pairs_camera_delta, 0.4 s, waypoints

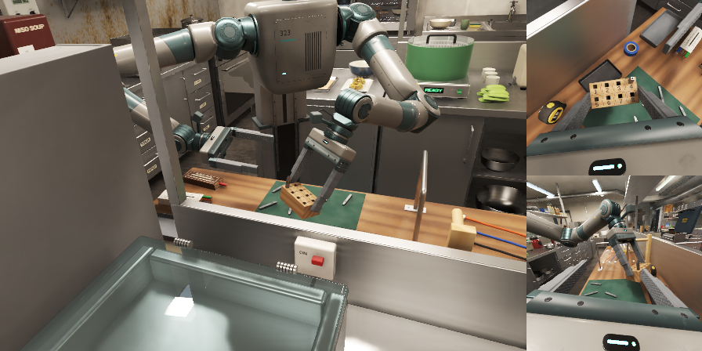R -3 -63 1011, 95 18 -27, -32 66 -68, 128. L 103 52 930, -45 86 26, -51 -48 72, 104. Camera 649, -7 -87 -50

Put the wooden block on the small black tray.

R: position x=-10 y=-1 z=+0 rotation rx=+1.5 ry=+0.6 rz=+2.2 | L: position x=-45 y=+53 z=-34 rotation rx=+0.1 ry=-15.3 rz=-15.9 grip=-10
